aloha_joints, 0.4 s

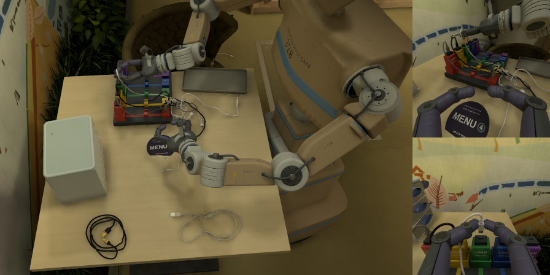R joints 65 31 -91 91 46 -70 147, 639 -266 143, 94 -26 -24, -27 -96 -3, 3, tips 0 -10 145, 0 10 146. L joints 61 12 -47 52 -56 17 118, 534 -30 104, 16 -94 -31, -99 -17 0, 18, tips 0 17 130, 0 -17 131. Torso joints 399. Base. Camera 685 730 1124, -20 -53 -82, -94 34 1
[1.066, 0.203, -0.827, 0.910, -0.977, 0.289, 2.060, 0.14, 0.000, 0.017, 0.130, 0.000, -0.017, 0.131, 1.126, 0.543, -1.596, 1.590, 0.796, -1.220, 2.567, 0.03, 0.000, -0.010, 0.145, 0.000, 0.010, 0.146, 0.399, 0.000, 0.000, 0.000]

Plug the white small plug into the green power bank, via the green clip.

[1.065, 0.202, -0.826, 0.909, -0.976, 0.290, 2.059, 0.14, 0.000, 0.017, 0.130, 0.000, -0.018, 0.131, 1.125, 0.540, -1.600, 1.585, 0.800, -1.221, 2.567, 0.00, 0.000, 0.026, 0.118, 0.000, -0.039, 0.102, 0.399, 0.000, 0.000, 0.000]
